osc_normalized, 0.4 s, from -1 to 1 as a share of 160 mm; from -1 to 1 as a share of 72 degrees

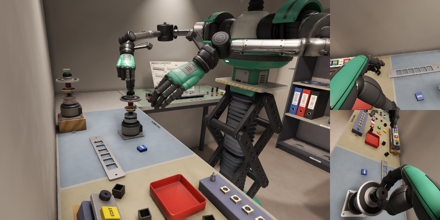R 524 -167 233, -1 0 -100, 34 94 0, 22, tips 14 28 124, 24 65 125, 6 66 125, -10 42 56, -22 42 51. L 506 134 252, 13 -46 -88, -97 -26 0, 96, tips 15 12 123, 21 -106 124, 4 -106 125, -13 -107 122, -28 -104 102. Base. Camera 798 660 408, -46 -83 -31, -88 47 5

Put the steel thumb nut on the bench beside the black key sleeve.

[0.003, -0.002, 0.004, -0.001, -0.005, 0.606, 0.84, 0.000, 0.000, 0.000, 0.000, 0.000, 0.000, 0.000, 0.000, 0.000, 0.000, 0.000, 0.000, 0.000, 0.000, 0.000, 0.000, 0.000, 0.000, 0.000, 0.000, 0.000, -1.00, 0.000, 0.000, 0.000, 0.000, 0.000, 0.000, 0.000, 0.000, 0.000, 0.000, 0.000, 0.000, 0.000, 0.000, 0.000, 0.000, 0.000, 0.000]
